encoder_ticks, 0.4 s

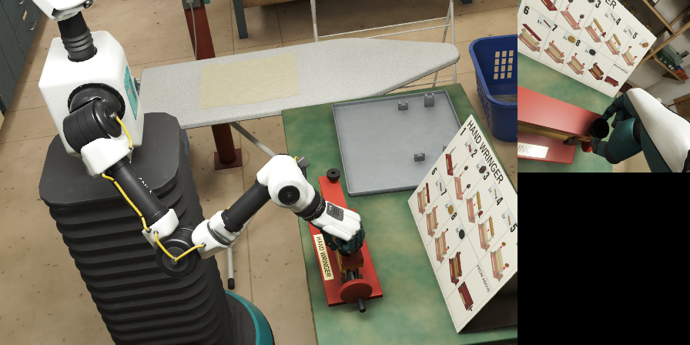R joints 23 28 108 19 -93 17, 512 -380 181, 0 0 -100, 98 -22 0, 19, tips 16 24 124, 14 71 125, 6 45 75, -10 41 66, -21 40 60. Torso joints 445. Base. Camera 405 -1348 1291, -4 75 -66, 99 -7 -14
2309,2365,3272,2268,985,2246,19,16,24,124,14,71,125,6,45,75,-10,41,66,-21,40,60,445,0,0,2048

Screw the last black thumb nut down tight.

2310,2366,3271,2269,984,2247,14,-5,29,124,35,66,125,6,45,75,-10,41,66,-21,40,60,445,0,0,2048
